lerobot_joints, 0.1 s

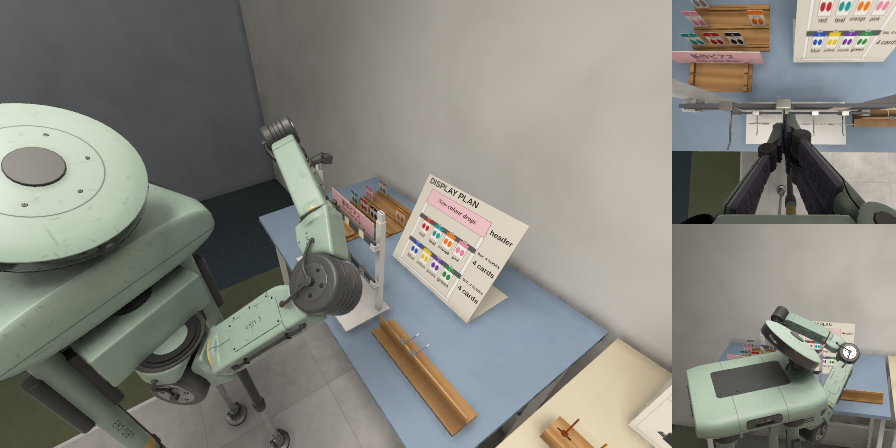R joints -28 121 -60 99 -73 105 77, 267 470 282, 16 31 -94, 87 -50 -2, 1. Torso joints 599. Base. Camera 681 -103 747, -44 67 -60, 86 51 -7
{"j1.pos": -28.4, "j2.pos": 121.3, "j3.pos": -60.4, "j4.pos": 98.9, "j5.pos": -73.0, "j6.pos": 104.8, "j7.pos": 76.6, "grip.pos": 1, "t1.pos": 599.4, "forward.pos": 0.0, "left.pos": 0.0, "turn_left.pos": 0.0}

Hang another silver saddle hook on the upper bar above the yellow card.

{"j1.pos": -28.2, "j2.pos": 121.0, "j3.pos": -60.6, "j4.pos": 99.7, "j5.pos": -73.2, "j6.pos": 104.3, "j7.pos": 77.1, "grip.pos": 0, "t1.pos": 599.4, "forward.pos": 0.0, "left.pos": 0.0, "turn_left.pos": 0.0}
